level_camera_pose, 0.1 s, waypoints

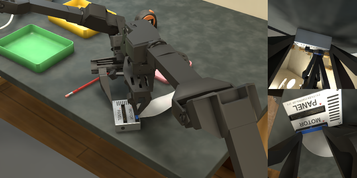R 0 614 720, 0 100 0, -12 0 99, 36. L -34 635 773, 10 58 -81, 99 1 12, 59. Camera 662, -1 62 79, 100 1 0
R500653430500600500488500599036 L492659443510558419599501512059

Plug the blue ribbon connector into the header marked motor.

R500653429500600499488501599060 L492659443510558419599501513049
